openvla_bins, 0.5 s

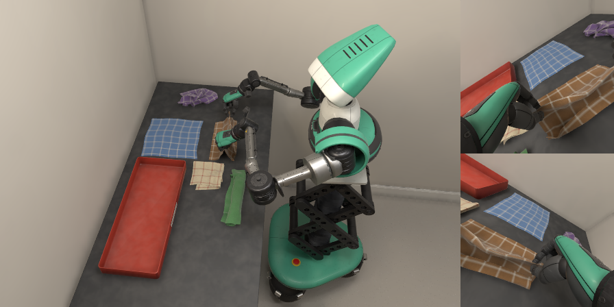R -3 -189 1948, -4 79 61, -99 -10 7, 0, tips 16 39 124, 17 53 125, 7 45 63, -10 43 56, -22 42 51. L -25 -30 1803, 1 54 84, 99 10 -8, 0, tips 16 -40 124, 16 -54 125, 7 -45 63, -10 -43 56, -22 -42 51. Base. Camera 2229, 0 -68 -74

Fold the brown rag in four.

102 105 110 129 121 134 0 128 128 128 128 128 128 128 128 128 128 128 128 128 128 128 100 106 109 129 121 135 0 128 128 128 128 128 128 128 128 128 128 128 128 128 128 128 128 128 128
